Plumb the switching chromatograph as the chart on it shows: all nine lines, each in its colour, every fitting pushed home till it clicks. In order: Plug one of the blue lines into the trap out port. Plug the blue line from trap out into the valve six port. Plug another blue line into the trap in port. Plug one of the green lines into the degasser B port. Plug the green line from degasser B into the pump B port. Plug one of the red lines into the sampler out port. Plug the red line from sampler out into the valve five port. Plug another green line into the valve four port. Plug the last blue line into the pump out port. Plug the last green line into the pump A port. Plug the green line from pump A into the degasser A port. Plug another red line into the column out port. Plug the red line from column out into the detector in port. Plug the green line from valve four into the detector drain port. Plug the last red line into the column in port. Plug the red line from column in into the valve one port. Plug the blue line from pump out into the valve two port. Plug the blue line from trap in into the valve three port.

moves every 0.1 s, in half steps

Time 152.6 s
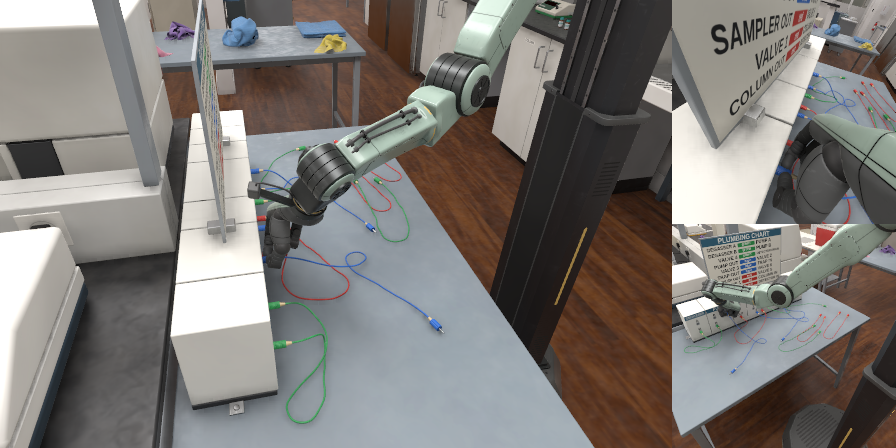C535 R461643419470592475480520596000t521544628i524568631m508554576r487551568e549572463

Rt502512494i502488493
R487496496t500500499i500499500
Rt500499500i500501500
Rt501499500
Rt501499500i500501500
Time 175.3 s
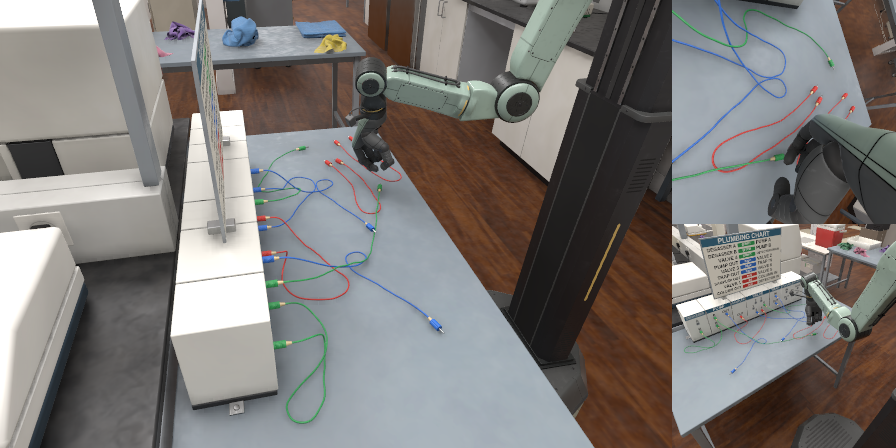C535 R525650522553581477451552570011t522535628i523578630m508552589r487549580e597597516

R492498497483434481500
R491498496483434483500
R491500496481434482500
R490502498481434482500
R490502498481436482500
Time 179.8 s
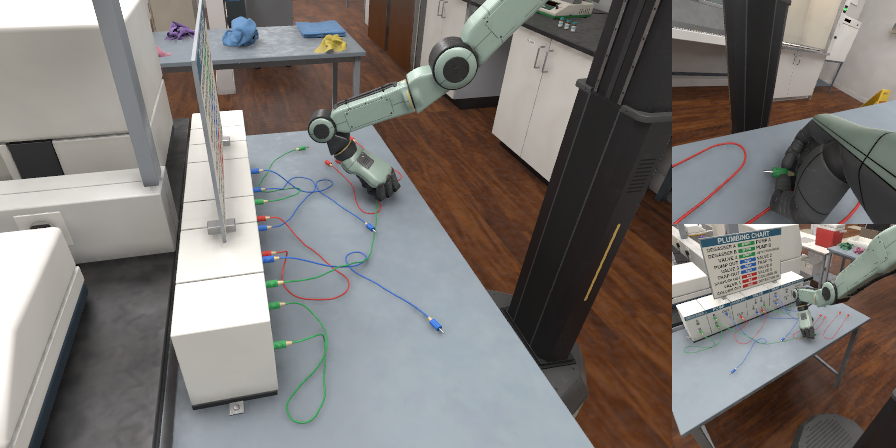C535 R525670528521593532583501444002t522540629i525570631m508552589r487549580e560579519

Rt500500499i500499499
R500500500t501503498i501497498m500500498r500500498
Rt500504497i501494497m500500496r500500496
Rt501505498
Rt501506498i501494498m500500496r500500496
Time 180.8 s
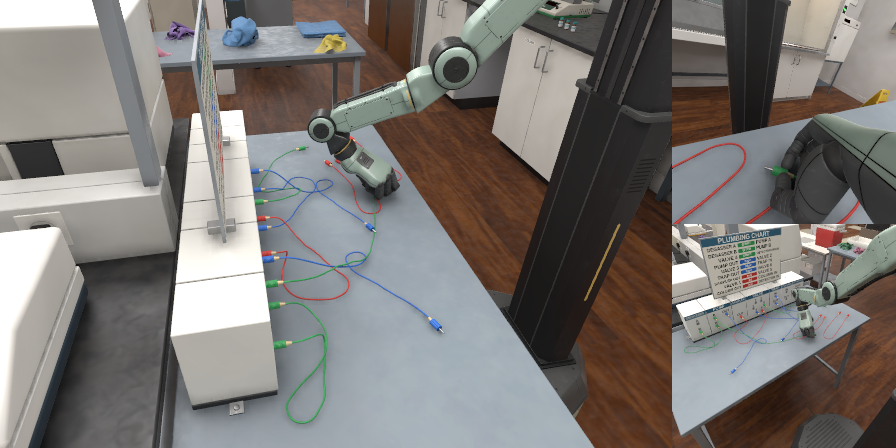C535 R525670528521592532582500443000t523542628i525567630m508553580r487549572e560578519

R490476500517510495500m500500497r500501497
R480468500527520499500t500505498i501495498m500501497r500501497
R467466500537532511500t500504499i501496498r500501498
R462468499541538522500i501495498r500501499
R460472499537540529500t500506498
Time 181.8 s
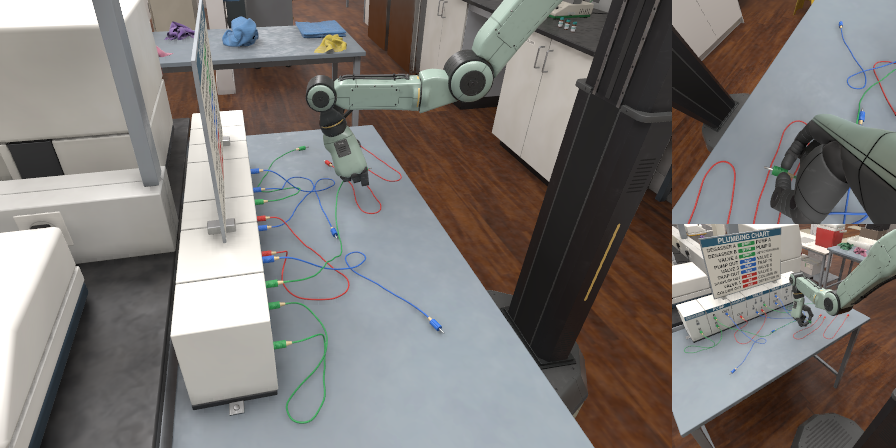C535 R511654527525575561519558421000t523542629i524567631m508554576r487551568e571586516

R507470481518556534500
R516468478516560533500t501510495i502490495
R521468471512564533500
R527468464509566530500
R529470461503568529500
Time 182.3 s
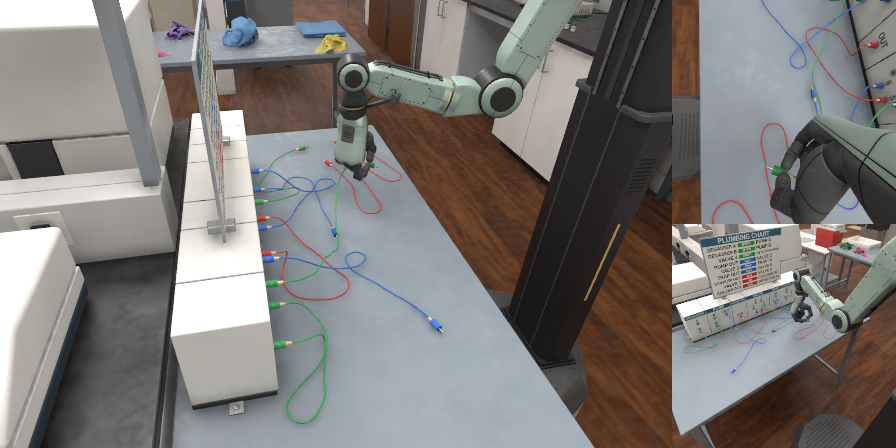C535 R516645520535577553456564437000t523542629i525567631m508554576r487551568e589594515

R528472456499568526500
R527474450498568524500
R524474445494568523500
R517478440490566521500
R511480437487562516500
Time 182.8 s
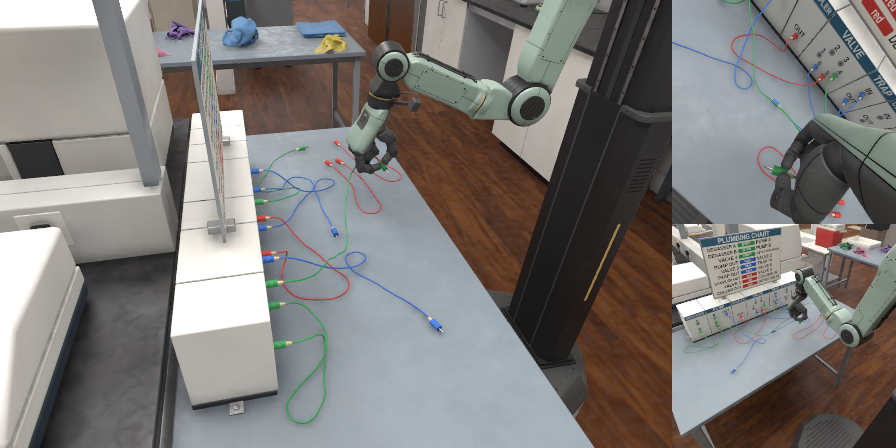C535 R522638504541588524414546479000t523542629i525567631m508554576r487551568e604598513

R508482434485560516500
R505484428483558513500
R502486423479558513500
R497488416480556511500
R492490409478554508500
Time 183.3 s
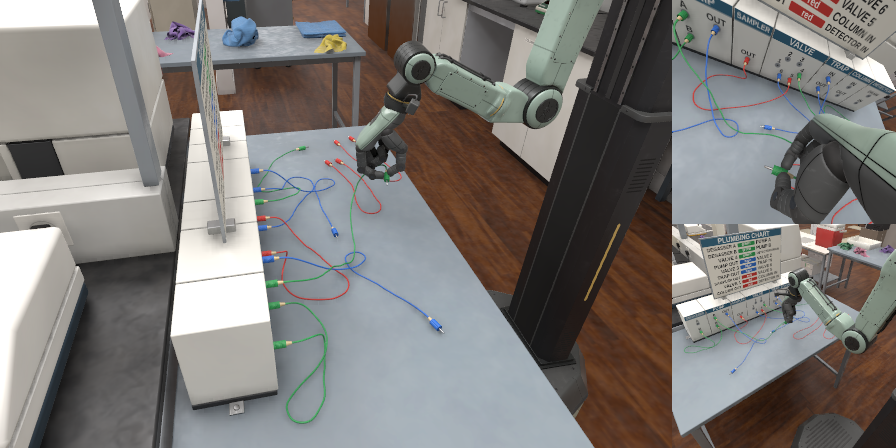C535 R523633482532594488409534523000t523542629i525567631m508554576r487551568e610599512

R489492405476554508500
R487494400477552506500
R486494394477548502500
R486496388478548500500
R484498383478548500500
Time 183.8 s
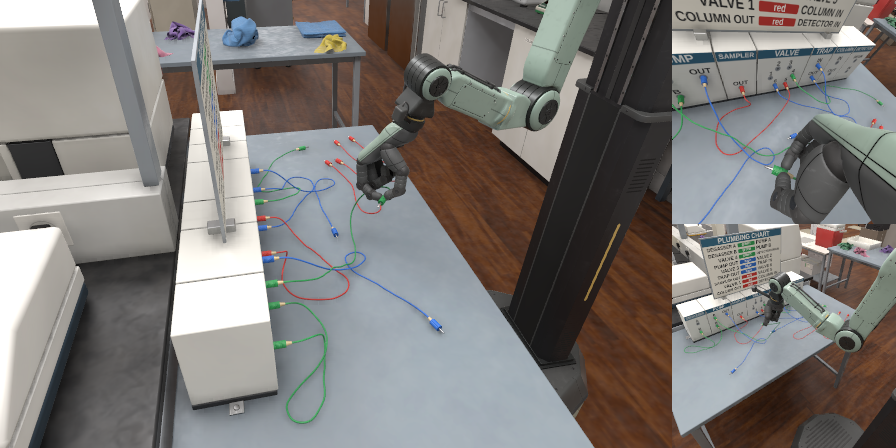C535 R519632452515589457427539556000t523542629i525567631m508554576r487551568e605598505

R485500381480546500500
R487502382482544499500
R491502381483542495500
R495502379485542495500
R501504378487544494500
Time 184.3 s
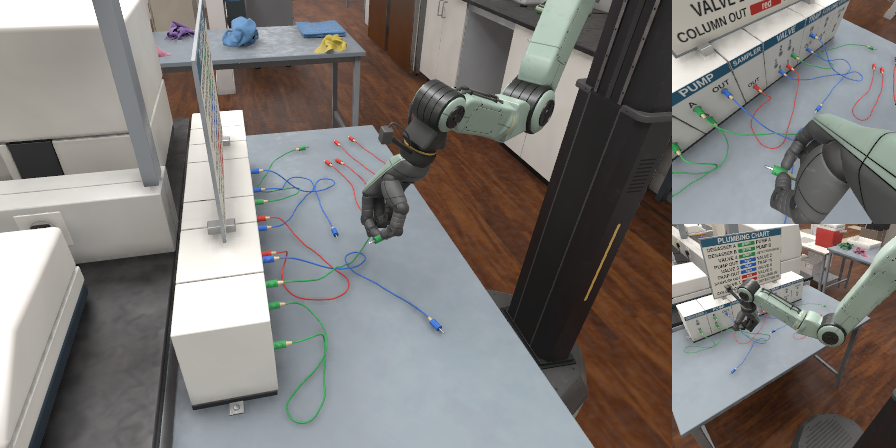C535 R515632418495581441456551574000t523542629i525567631m508554576r487551568e595592489

R509506380489544494500
R516504385491544494500
R520504400493540495500
R519502430497528495500
R513502462498516498500
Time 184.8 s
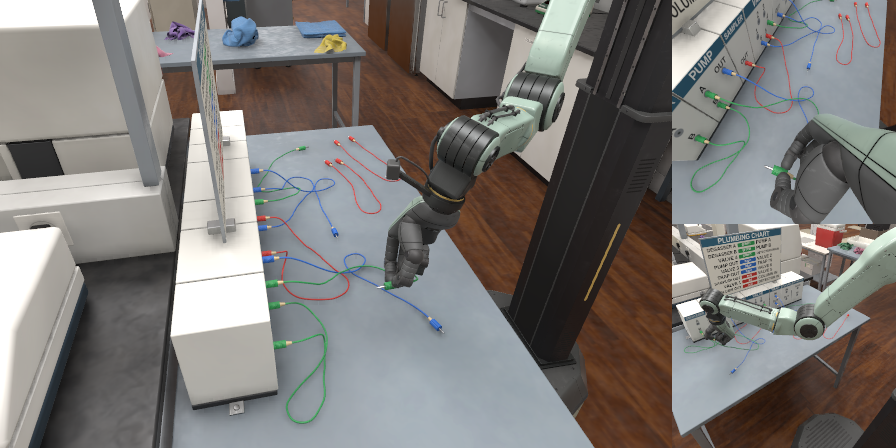C535 R518633391477577441486557581000t523542629i525567631m508554576r487551568e589582468

R505500485
Rt500507497i501493496m500501499r500501499
Rt500505498i501495497
hold
hold
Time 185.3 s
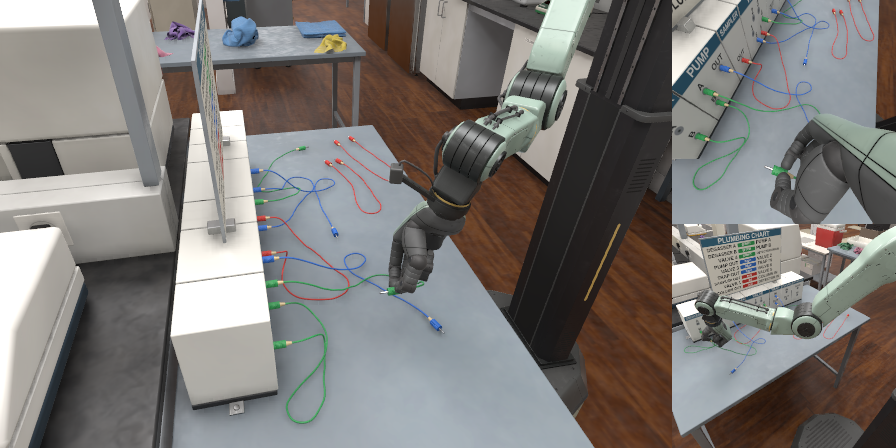C535 R519633388475577442490558581000t523542629i525567631m508554575r487552567e589580466

Rm500500501r500499501
hold
R502498502
hold
hold
hold
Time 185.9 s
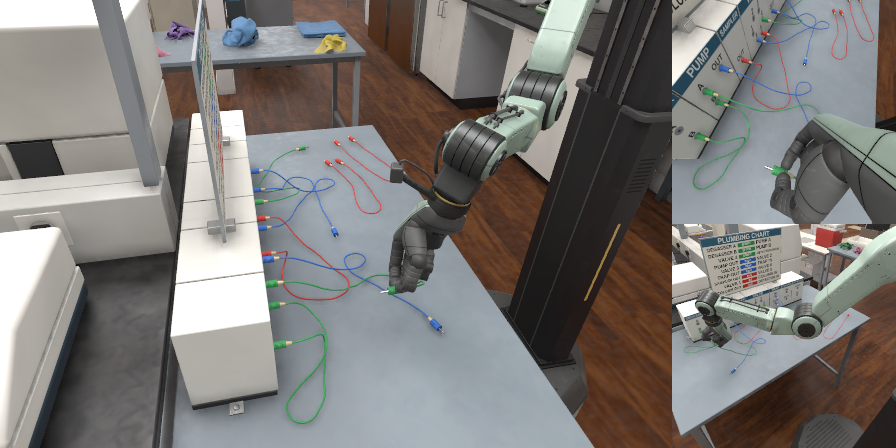C535 R519633388475577442490558581000t523542629i525567631m508554576r487551568e589581466

B505500500
B517500500
B531500500
B541500499
B546500499
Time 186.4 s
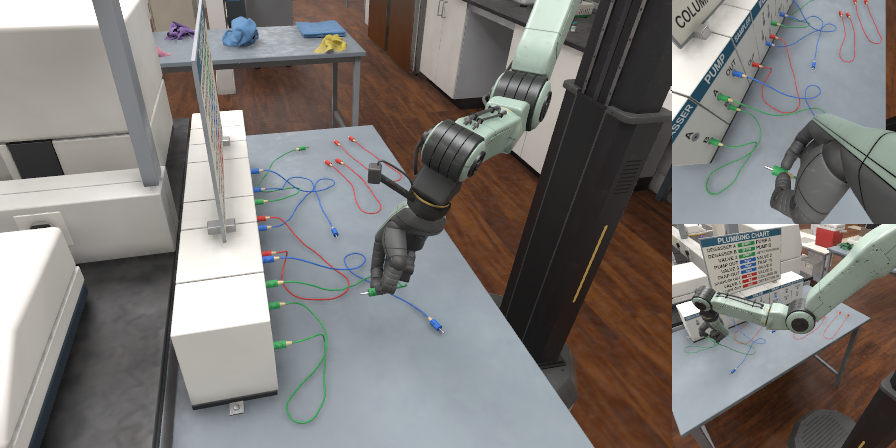C535 R511633386475577441490558581000t523542629i525567631m508554576r487551568e578581464

R494504499500500498500 B545500500
B539500500
B527500500
B512500500
hold
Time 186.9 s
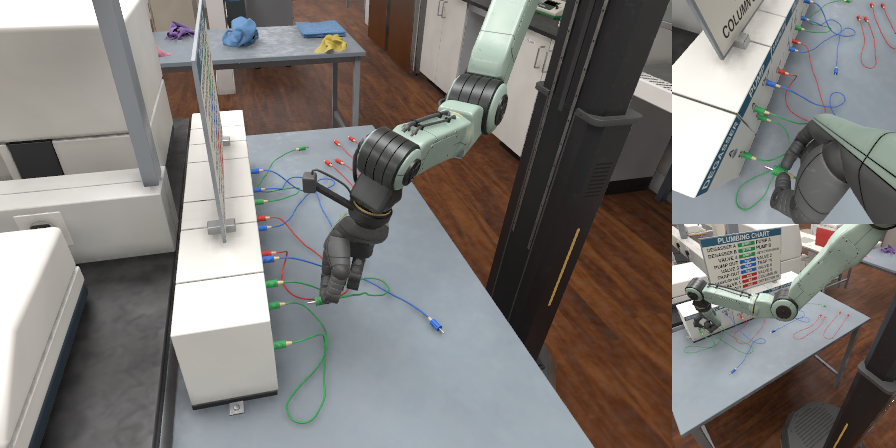C535 R489634383476578442491558581000t523542629i525567631m508554576r487551568e560580461

hold
hold
hold
hold
R492508499
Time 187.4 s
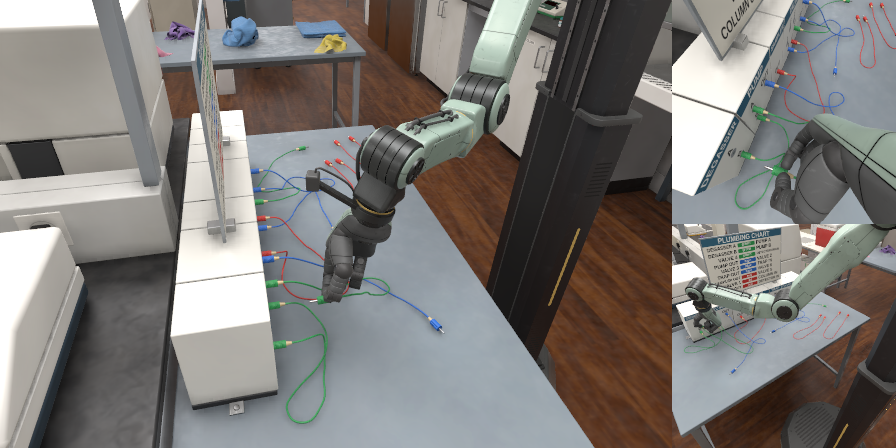C535 R490634383475577442490558581000t523542629i525567631m508554576r487551568e560580461

R486516498
R472530495
R463542493498500500500
R466538496t500506497i501494497
R478524498t500507497i501493497
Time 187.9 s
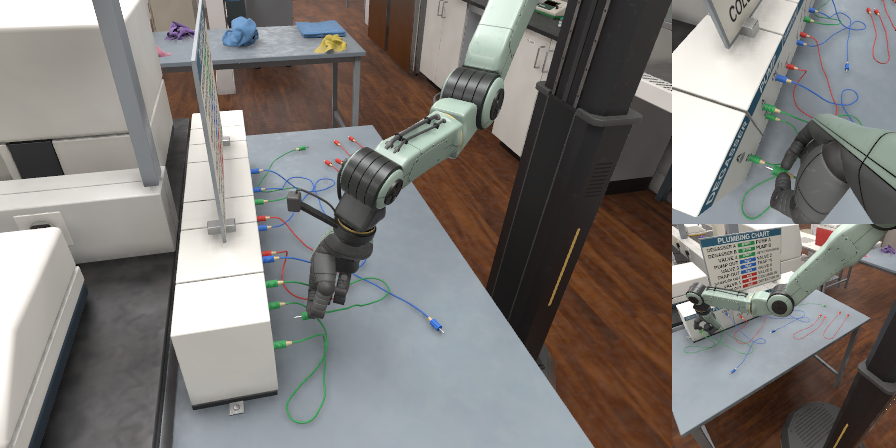C535 R483642381476577441490559581000t523542629i525567631m508554576r487551568e556577459

R492510501t500508496i501492496
hold
Rt501509496i502491495
R500500500t500506497i501494497m500500499r500501499
Rt500505498i501495498
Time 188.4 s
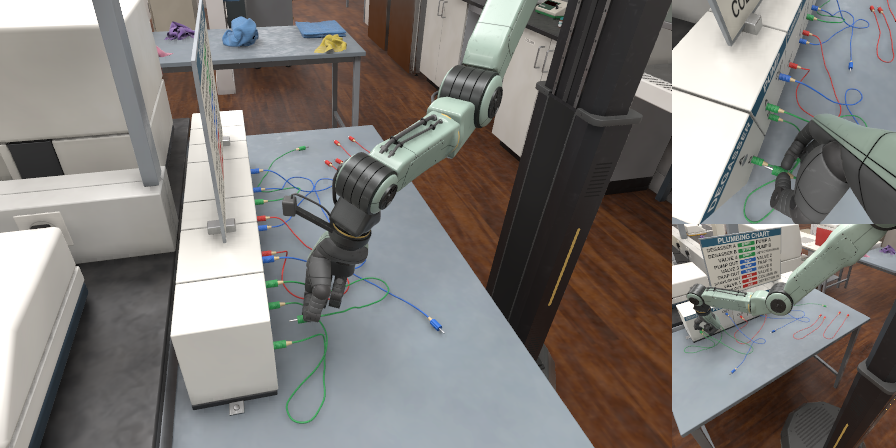C535 R482643381475577441490559580000t523542629i525567631m508554576r487551568e555576458

hold
hold
Ri501495497m500500501r500500501
R496498499
R490498498
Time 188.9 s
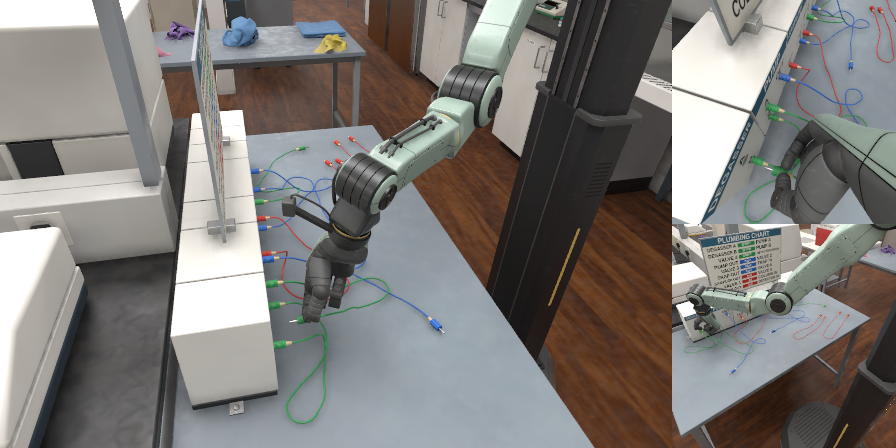C535 R481643381475577441490559580000t523542629i525567631m508554576r487552568e554576458

R482498497t500506497
R473498493500500502500
R472498495i501494497
R478498496
R484500497
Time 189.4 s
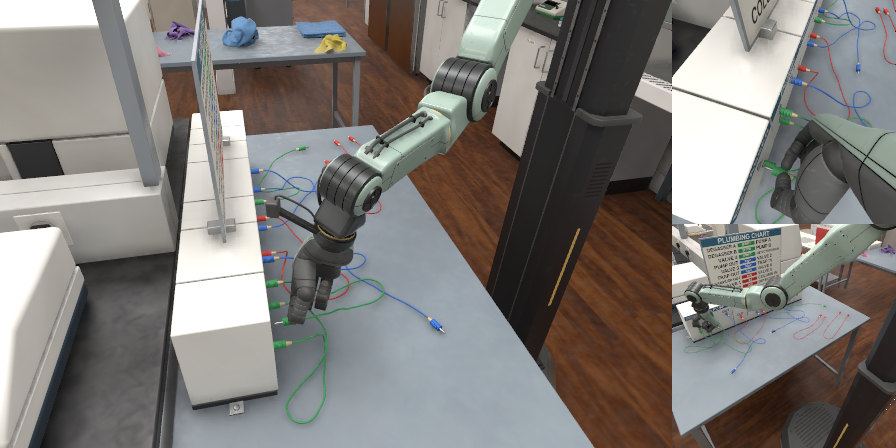C535 R475643380475577441490559580000t523542629i524567631m508554576r487552568e550571455

R488498498
R492500499
R494500499
hold
R496500499t501508497i502492496
